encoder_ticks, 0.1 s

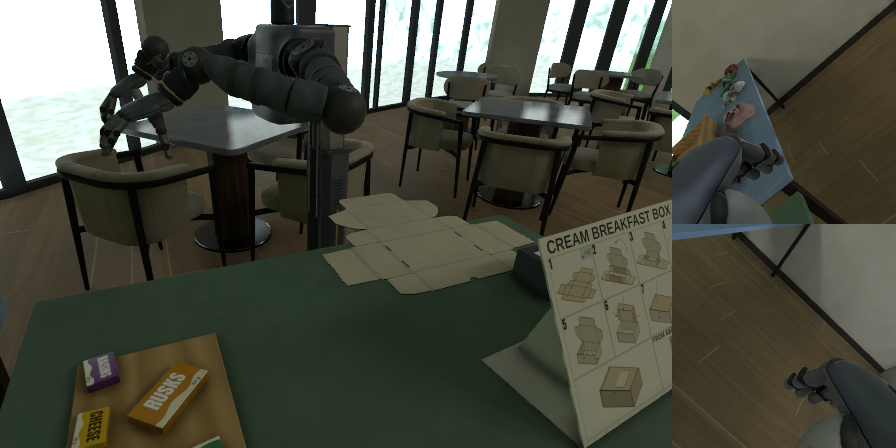R joints 74 41 -69 124 49 -97 73, 497 -119 1028, 0 0 -100, 100 0 0, 96, tips 15 -12 123, 21 106 124, 4 106 125, -13 107 122, -28 104 102. L joints 55 72 -47 122 59 -64 37, 531 289 1049, 17 -4 -98, -96 20 -18, 96, tips 15 12 123, 21 -106 124, 4 -106 125, -12 -107 122, -28 -104 102. Torso joints 708. Base. Camera 633 1240 1311, -48 -76 -44, -85 53 3
2889,2511,1264,3463,2605,946,2884,96,15,-12,123,21,106,124,4,106,125,-13,107,122,-28,104,102,2675,2868,1511,3436,2722,1321,2470,96,15,12,123,21,-106,124,4,-106,125,-12,-107,122,-28,-104,102,708,0,0,2048

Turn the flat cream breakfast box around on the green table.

2890,2508,1263,3461,2604,945,2884,96,15,-12,123,21,106,124,4,106,125,-13,107,122,-28,104,102,2674,2869,1511,3434,2723,1323,2468,96,15,12,123,21,-106,124,4,-106,125,-12,-107,122,-28,-104,102,708,-1,0,2062
